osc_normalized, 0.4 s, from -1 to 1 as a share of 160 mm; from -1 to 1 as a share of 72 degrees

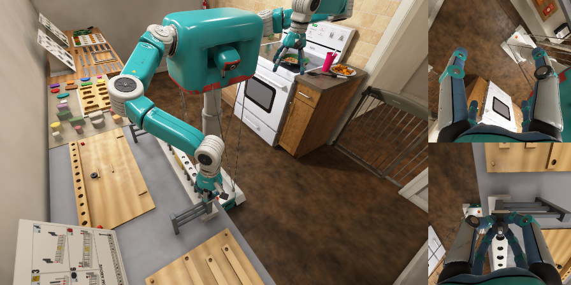R 519 -342 158, 0 -1 -100, -74 -68 1, 21, tips 0 -17 123, 18 0 123, 0 18 123, -17 0 123. L 331 151 445, 0 0 -100, 0 -100 0, 126, tips 0 73 123, 73 0 123, 0 -73 123, -73 0 123. Base. Camera 836 -542 764, -60 41 -69, 54 84 3

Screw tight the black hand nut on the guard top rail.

[0.002, -0.001, 0.002, 0.002, -0.009, -0.656, 0.90, 0.000, 0.019, -0.016, -0.023, 0.000, -0.016, 0.000, -0.020, -0.012, 0.022, 0.000, -0.015, 0.000, 0.000, 0.000, 0.000, 0.000, 0.000, -1.00, 0.000, 0.000, 0.000, 0.000, 0.000, 0.000, 0.000, 0.000, 0.000, 0.000, 0.000, 0.000, 0.000, 0.000, 0.000]
